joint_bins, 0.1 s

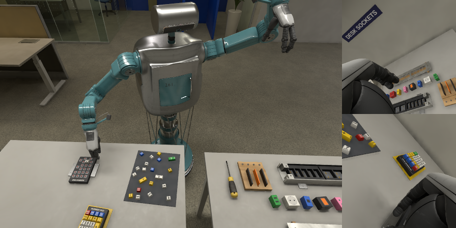R joints -24 40 41 127 46 -77 11, 331 -484 70, 0 -1 -100, 98 -22 0, 10, tips 15 29 124, 15 64 126, 7 43 68. L joints 134 55 -66 94 93 -115 40, 396 320 530, 0 0 -100, -100 0 0, 96, tips 15 12 123, 21 -106 124, 4 -106 125. Torso joints 353. Base. Camera 939 -332 819, -69 26 -68, 35 94 0

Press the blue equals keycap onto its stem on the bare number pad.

132 131 114 135 128 127 128 26 128 128 128 128 128 128 129 128 129 128 128 128 128 128 128 128 255 128 128 128 128 128 128 128 128 128 128 128 128 128
